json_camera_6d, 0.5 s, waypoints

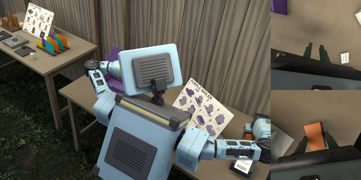R 726 303 1674, 0 62 78, 98 15 -12, 58. L 26 45 1805, -4 78 63, 84 36 -40, 25. Base. Camera 1324, 4 -78 -62
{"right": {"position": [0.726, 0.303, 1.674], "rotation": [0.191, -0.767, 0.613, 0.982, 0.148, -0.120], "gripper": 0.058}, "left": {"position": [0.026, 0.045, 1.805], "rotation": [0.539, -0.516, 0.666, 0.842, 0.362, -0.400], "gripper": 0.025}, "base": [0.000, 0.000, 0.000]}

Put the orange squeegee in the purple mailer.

{"right": {"position": [0.675, 0.115, 1.622], "rotation": [0.289, -0.692, 0.661, 0.950, 0.121, -0.288], "gripper": 0.054}, "left": {"position": [0.026, 0.045, 1.805], "rotation": [0.539, -0.516, 0.666, 0.842, 0.363, -0.400], "gripper": 0.025}, "base": [0.000, 0.000, 0.000]}
